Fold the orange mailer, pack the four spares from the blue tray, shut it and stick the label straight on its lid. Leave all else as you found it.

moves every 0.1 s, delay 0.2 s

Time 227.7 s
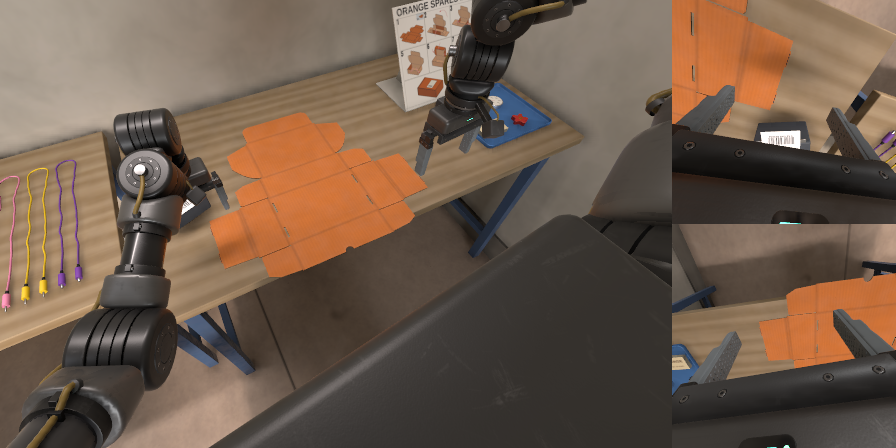C555 R554619371500600500415500447110e600518345 L427639349500600500415500447110e433608275

hold
B504500495
B513500483
B525499466
R500502503 L500502503 B537498450
R501502503 L501502504 B546497439
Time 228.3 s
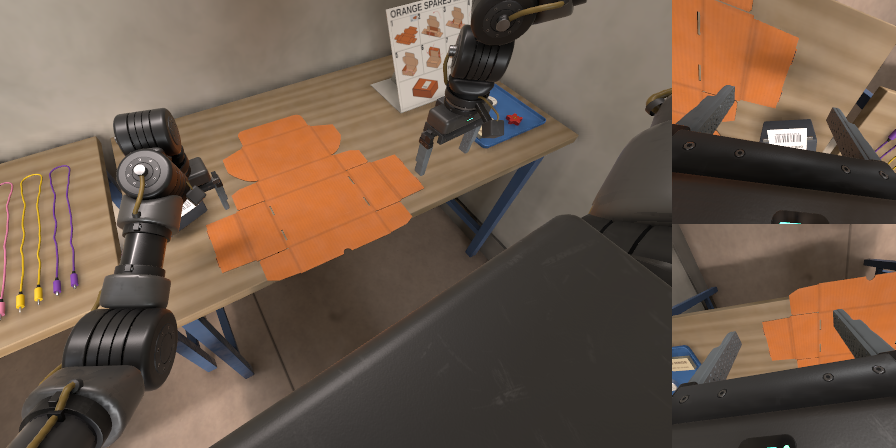C555 R553618372500600500415500447110e598518346 L427638349500600501415500447110e432608275

R502502503 B551497434
L501500501 B552497431
B549497434
B544497441
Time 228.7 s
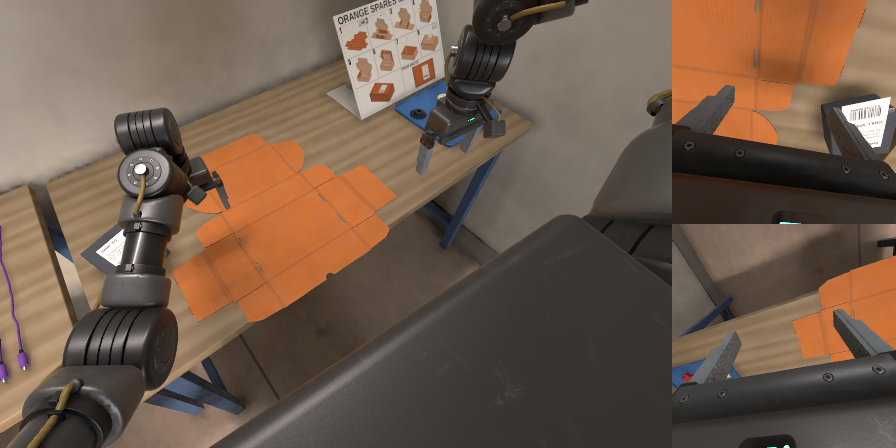C555 R554619371500600500415500447110e599518344 L428639349500600500415500447110e433608271

L501499499 B534498455
R500499498 B522499472
R499498497 L499498497 B510500488
R498497496 L498498495
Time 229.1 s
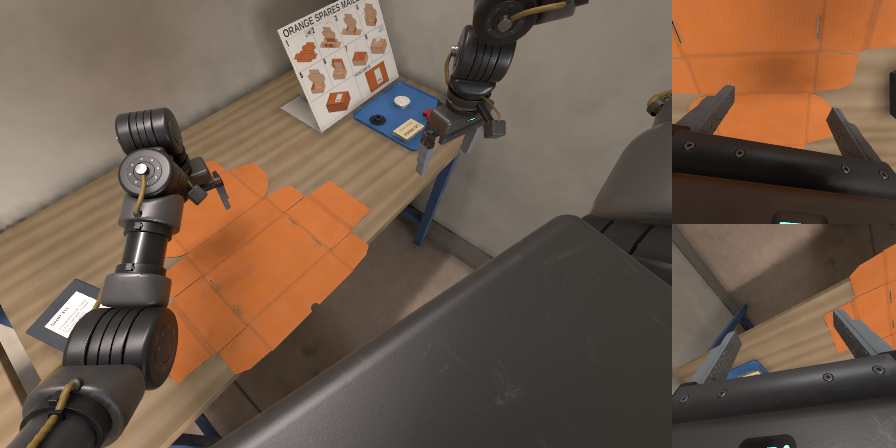C555 R554619371500600500415500447110e599518343 L428639349500600500415500447110e433607273

hold
hold
hold
hold
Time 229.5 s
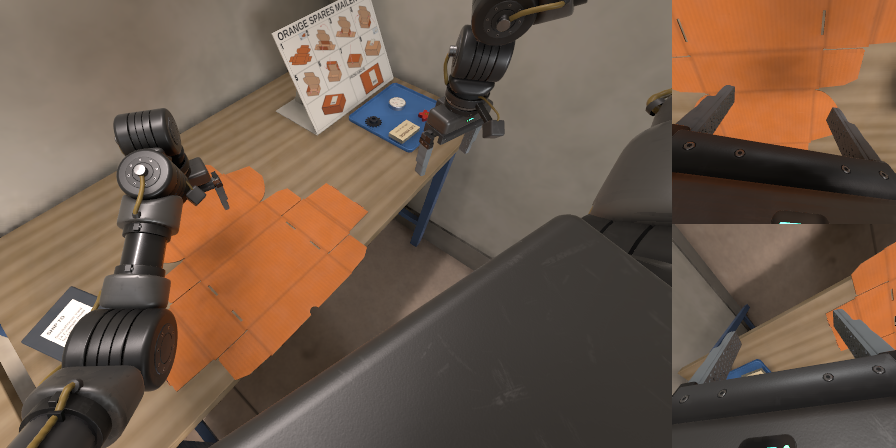C555 R554619371500600500415500447110e600518346 L427638349500600500415500447110e433608276

hold
R499499499
hold
hold
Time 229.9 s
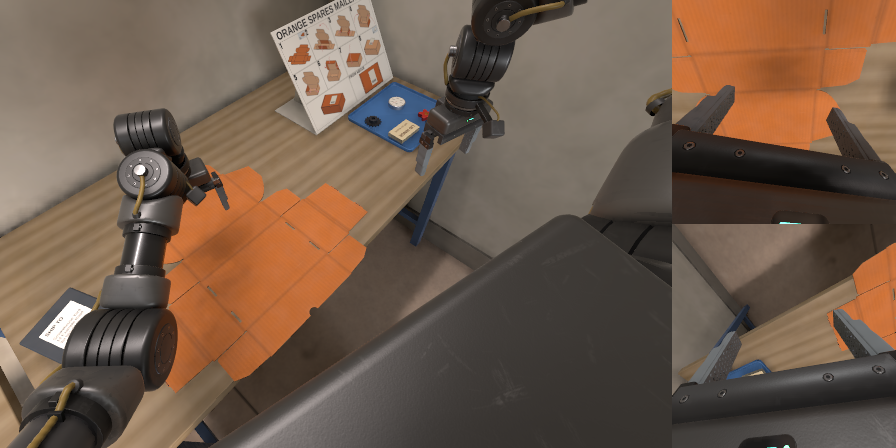C555 R554619371500600500415500447110e600518344 L427639349500600500415500447110e432608275

hold
L499500501500500501500
L493497505503501505500
L484493513507502512500
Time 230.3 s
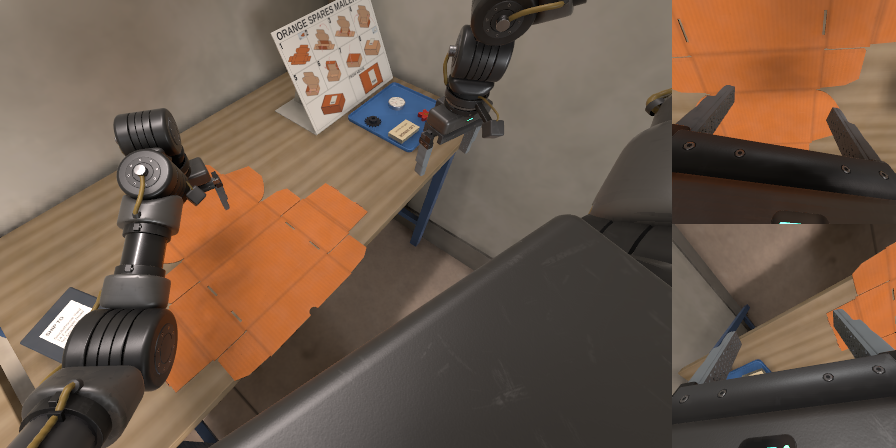C555 R553619371500600500415500447110e599518345 L427639349500600500415500447110e433608275

L476487524513504519500
L471481533518507525500
L473477539522512528500
L482477540523516528500
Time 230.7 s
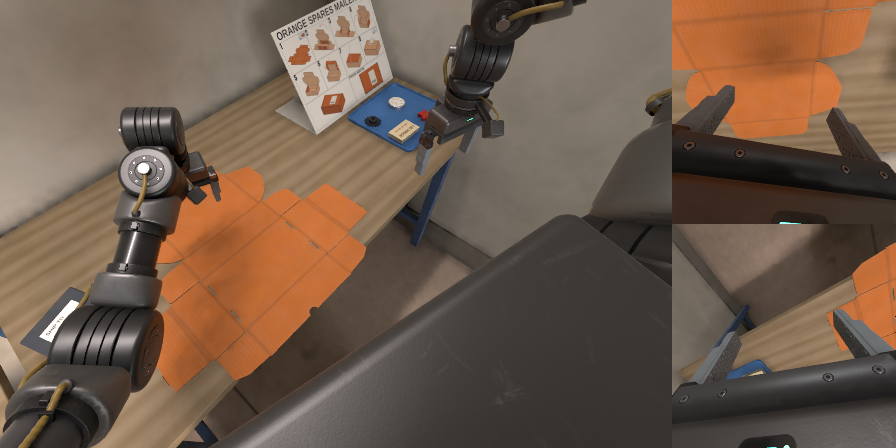C555 R553619371500600500415500447110e600518345 L420635356480597513414489450110e429607276

L494482537522520525500e464492494
L505492529518524521500e460490493
L512508517513528516500e459489491
L514523504506527511500e463491490
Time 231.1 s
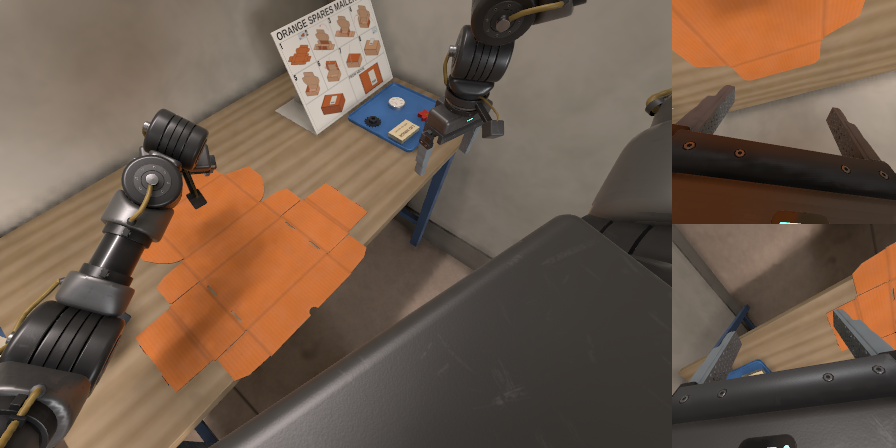C555 R553619371500600500415500447110e599518345 L414627371454576547412470463110e416605274

L513530494500523507500e469491490
L509532487497518504500e476492492
L505528485495513501500e482494493
L502518489496508500500e489497495
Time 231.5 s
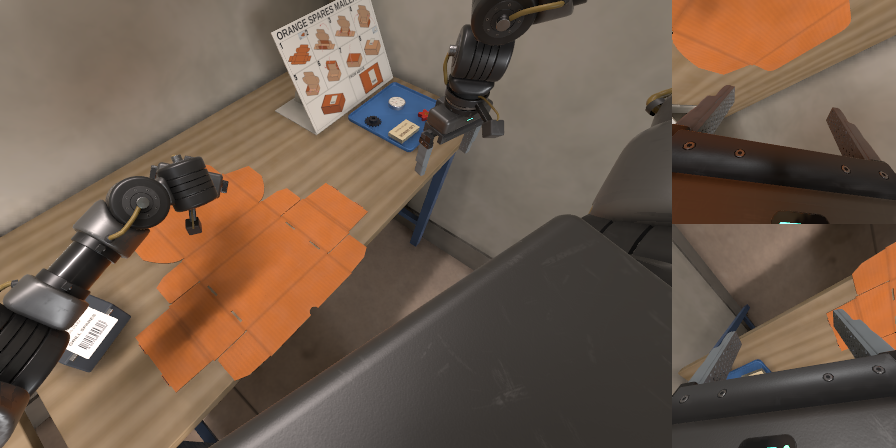C555 R554619371500600500415500447110e600518345 L419636373463565567410457492110e402600271

L500507495e496499498
L500502499
hold
hold
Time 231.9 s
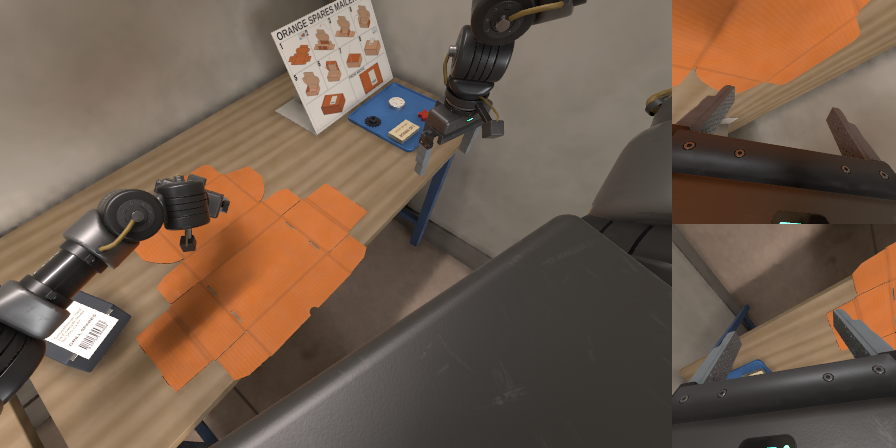C555 R553619371500600500415500447110e600518345 L420642369470567568410457503110e396598269

hold
L501499500500501501500
L506496502499507503500
L516491505497518509500
L526487506495530515500e493475511
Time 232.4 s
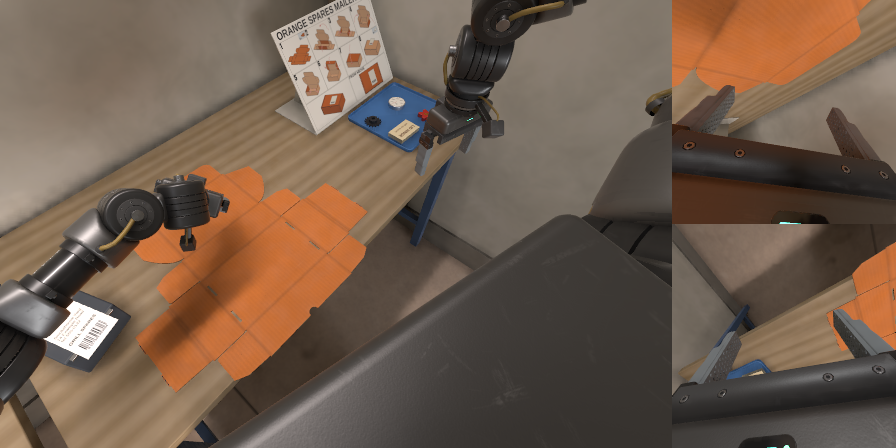C555 R553619371500600500415500447110e600518345 L420642369470567568410456503110e396598269

L533487502492541522500e491463515
L532490493488549527500e490455516
L525497481484554532500e490448516
L510503468480555534500e491443514
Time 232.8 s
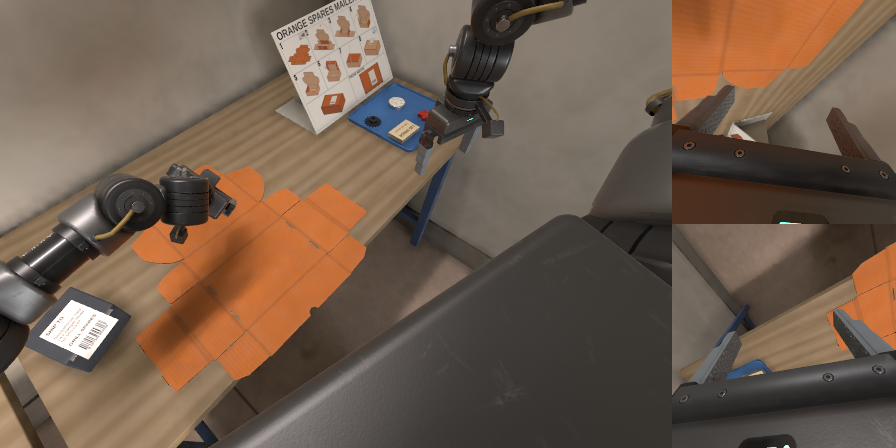C555 R553619371500600500415500447110e600518345 L430638371483567572428441538110e394589273

L491507457476553535500e493442511
L473506450473548533500e493440507
L461502447472541529500e495444504
L455497449474532525500e498452502
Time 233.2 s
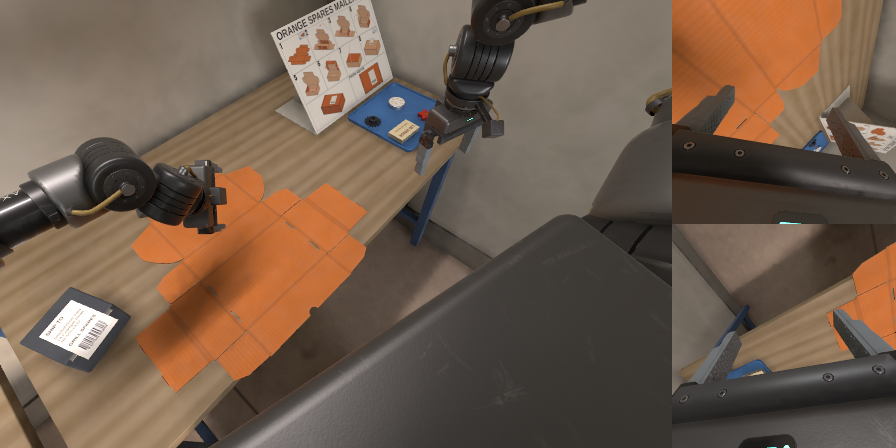C555 R553619371500600500415500447110e599518345 L435638359499582558507442581110e390567278

L457494456477523519500e500462500
L467493468483515513500e502471500
L480494482490508507500e500484499
L492497492
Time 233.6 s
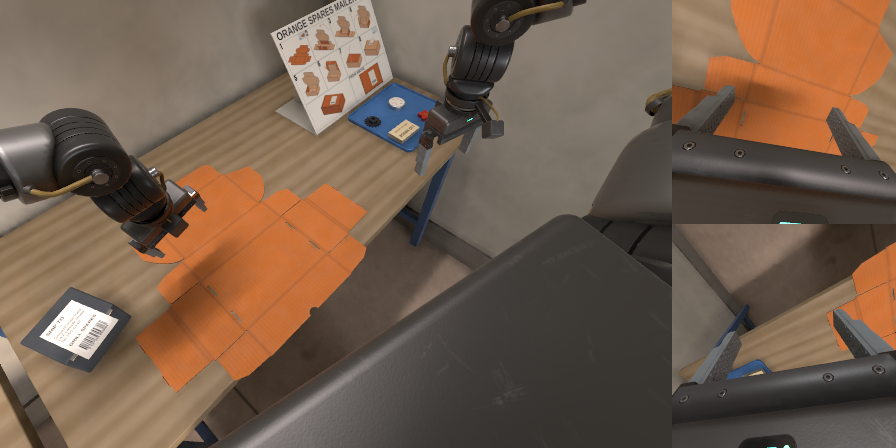C555 R553619371500600500415500447110e599518345 L418638340488595529561484578110e388547279

hold
hold
hold
hold
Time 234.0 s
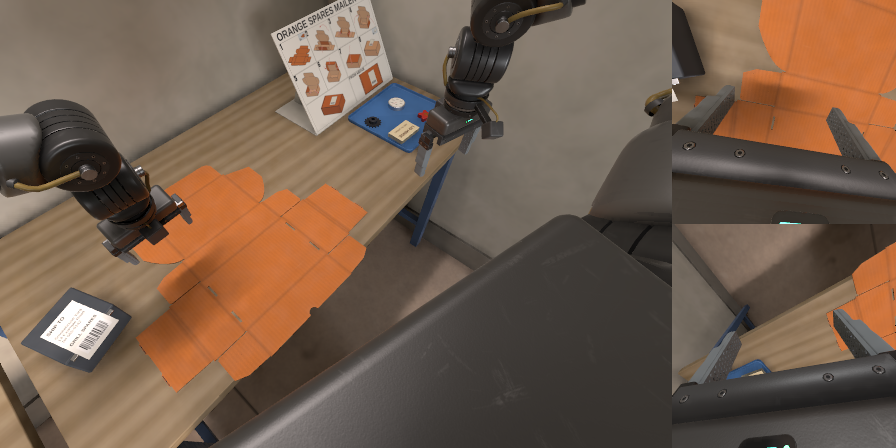C555 R553619371500600500415500447110e599518345 L413637335484596521567494574110e388544279

hold
R502499500500499500500
R504497502501498501500
R506495503502496502500
R508495503502495502500e511498491
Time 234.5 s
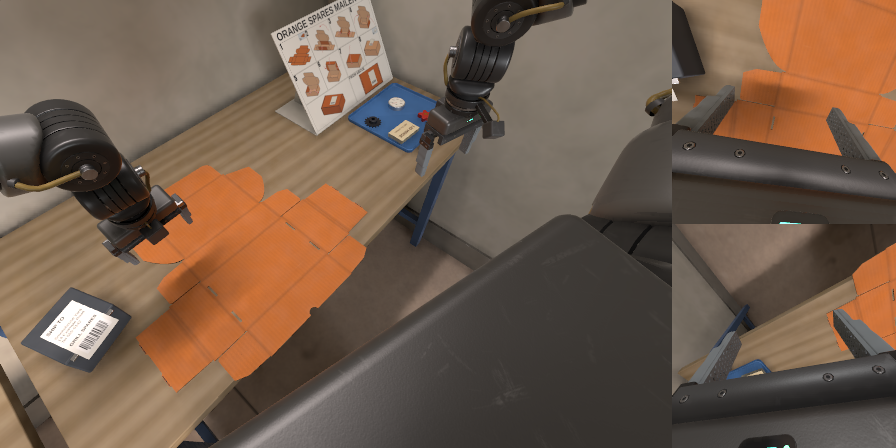C555 R554619371500600500416500446110e600518345 L413637335484596521567494574110e388544279

R510494503502494502500e512497490
R511493504503492503500e516498487
R513492504503491504500e519501485
R513493504504489504500e520503484
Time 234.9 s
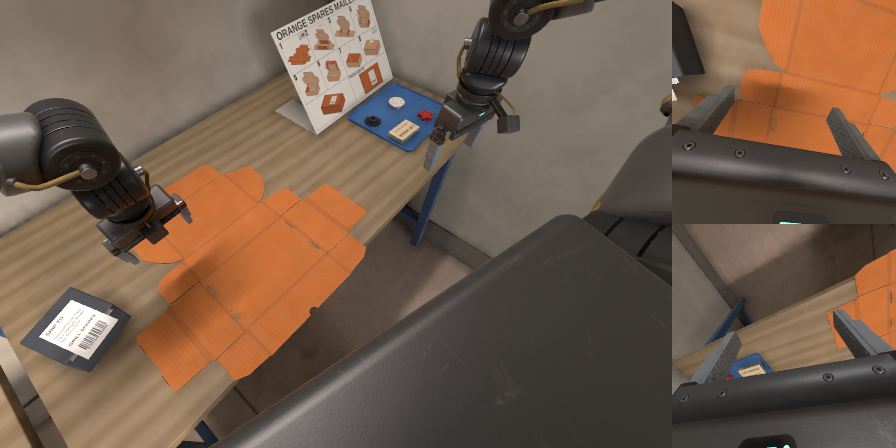C555 R557616373497600503420499440110e604518341 L413637335484596521567494574110e388544279

R513494503504488504500e521505484
R511496502505486505500e522508483
R509497502505485506500e523511482 L500500500
R506498501506484507500e522514482
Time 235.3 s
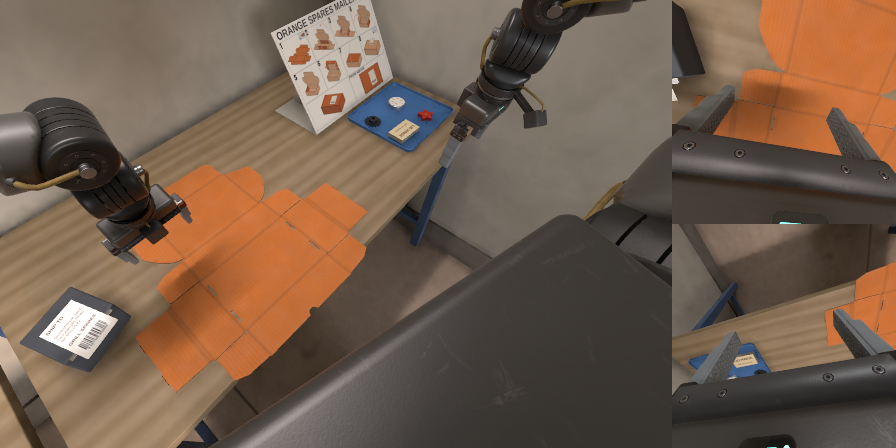C555 R563614374489599507431498428110e612519335 L413636335484596521567494574110e388544279

R503499501506482507500
R498501500507480507500
R493503500508479507500
R488504500509478508500e515527490
